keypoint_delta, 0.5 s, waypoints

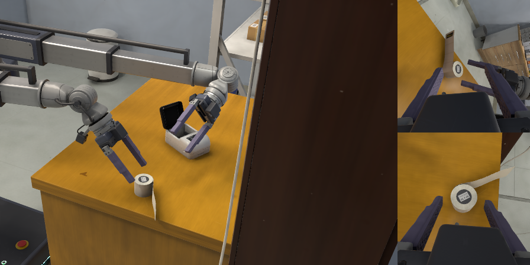R -117 727 965, 60 78 -18, -29 0 -96, 70. L 4 651 1016, -52 46 -72, -52 -84 -17, 70. Camera 795, 4 52 85, 100 -7 0

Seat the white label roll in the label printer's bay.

R536514489459527512460526512 L500500500500501500500501500
